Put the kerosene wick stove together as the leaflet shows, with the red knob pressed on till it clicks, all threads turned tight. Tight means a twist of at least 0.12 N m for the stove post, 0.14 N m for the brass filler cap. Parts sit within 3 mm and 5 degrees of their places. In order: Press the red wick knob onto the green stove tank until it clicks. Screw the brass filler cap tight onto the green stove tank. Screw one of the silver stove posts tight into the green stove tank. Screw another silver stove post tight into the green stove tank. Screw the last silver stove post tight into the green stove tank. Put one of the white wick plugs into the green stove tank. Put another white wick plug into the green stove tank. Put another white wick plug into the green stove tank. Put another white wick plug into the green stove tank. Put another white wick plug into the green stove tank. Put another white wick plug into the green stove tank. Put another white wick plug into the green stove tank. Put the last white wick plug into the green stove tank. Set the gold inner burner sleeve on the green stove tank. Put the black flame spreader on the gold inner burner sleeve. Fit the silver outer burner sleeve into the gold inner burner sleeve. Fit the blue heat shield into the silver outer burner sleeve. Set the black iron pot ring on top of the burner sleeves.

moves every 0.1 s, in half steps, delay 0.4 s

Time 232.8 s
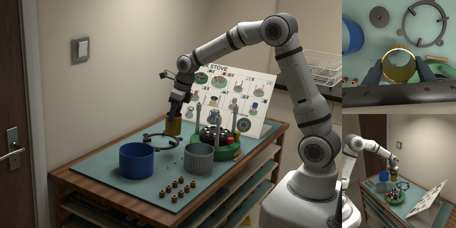C521 R510664655481598507536500593062e587563603

R598486534
R589500533
R577516527500500500500
R548526517
R522524508
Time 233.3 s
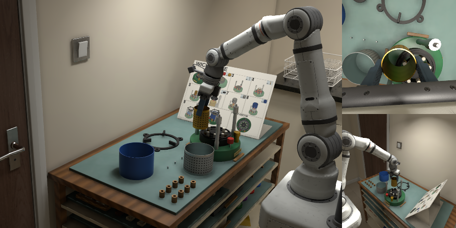C521 R537659662481598507535500594062e604556599

R505516503
hold
hold
hold
R500502500
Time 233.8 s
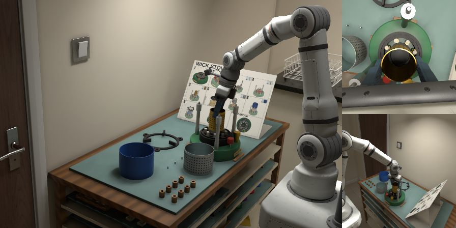C521 R552663668481598507535500594062e609555599

R503506500
R503508500
R501510502
R501510502
R500510500
R500510500
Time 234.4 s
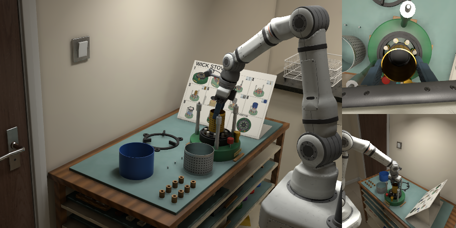C521 R552665668481598507535500594062e609555600

R500510500
R500508500
R500508500
R500510500
R500500500
